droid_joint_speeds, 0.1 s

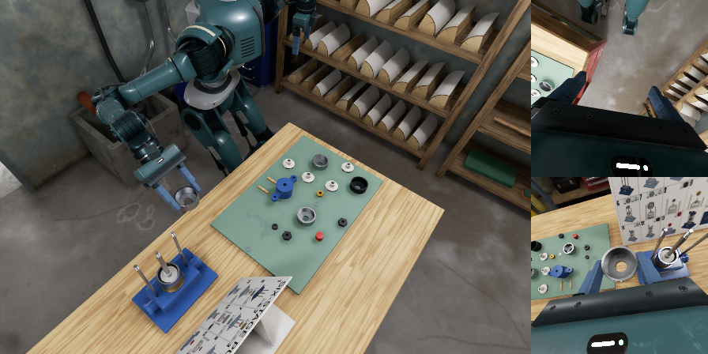R joints 111 131 -83 106 -87 69 -14, 251 -659 261, 72 -18 -67, -24 -97 0, 58. L joints 110 36 -77 130 -62 98 -82, 271 98 273, 0 0 -100, 0 100 0, 110. Torso joints 384. Base. Camera 599 -1000 937, -23 56 -79, 91 41 2

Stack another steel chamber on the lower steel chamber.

[-0.05, -0.24, 0.27, -1.07, 0.26, 0.32, -0.83, 0.56, 0.01, 0.00, 0.01, -0.01, 0.02, 0.01, -0.01, 0.00, -0.007, 0.000, 0.000, 0.00]
